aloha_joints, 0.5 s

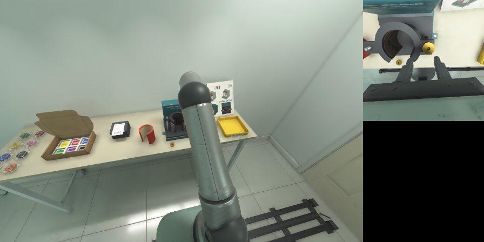R joints -10 41 -23 74 16 68 163, 655 -38 215, 0 0 -100, 6 -100 0, 45. Torso joints 586. Base. Head -11 43. Camera 14 134 742, 72 -14 -68, -20 -98 0
[-0.176, 0.716, -0.401, 1.292, 0.285, 1.186, 2.837, 0.41, 0.586, 0.000, 0.000, 0.000, -0.199, 0.751]

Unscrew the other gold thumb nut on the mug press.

[-0.285, 0.859, -0.669, 1.236, 0.529, 1.210, 3.009, 0.41, 0.585, 0.000, 0.000, 0.000, -0.199, 0.751]
